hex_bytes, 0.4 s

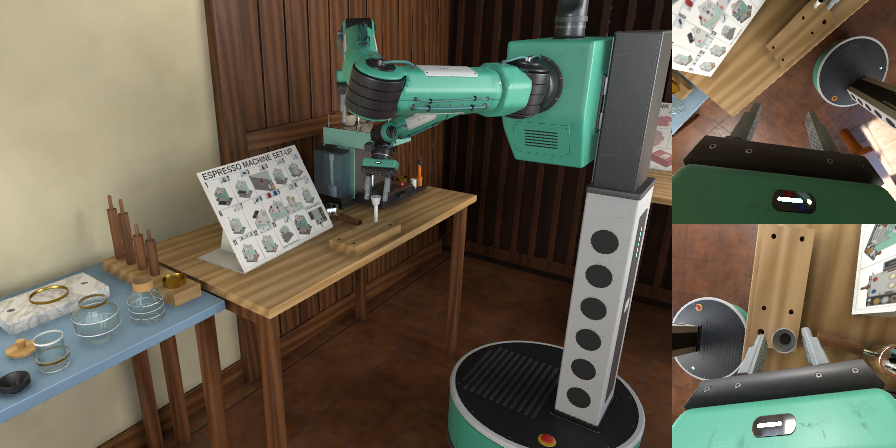R 117 514 1606, -15 90 -40, -93 1 37, 50. L 54 223 1382, -1 100 1, 100 1 1, 64. Base. Camera 628, -1 35 94, 100 2 0

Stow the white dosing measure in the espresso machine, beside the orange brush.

7FB7F9805800800800E9580080080080080080069F800800800
